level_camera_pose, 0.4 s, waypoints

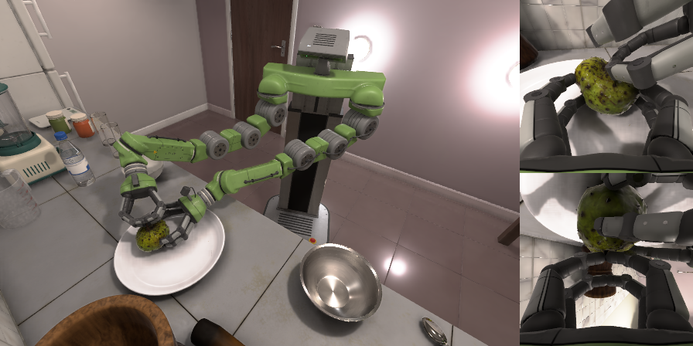R -296 515 412, 35 50 -79, 91 2 41, 0, tips 18 -8 130, 18 7 131, -18 6 129, -18 -5 129. L -279 567 432, -73 24 -64, -66 0 75, 82, tips 19 48 147, 18 -50 147, -18 -38 147, -18 53 147. Camera 612, 2 62 79, 100 -3 0
R426629353535550421591502541000t500500500i500500500m500500500r500500500 L430642358427524436434500575082t500500500i500500500m500500500r500500500

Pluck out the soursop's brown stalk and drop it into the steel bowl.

R426626352534550421591502541000t500512491i500480485m500483488r500518487 L430642358427524436434501575067t500488499i502524498m502517497r502478499
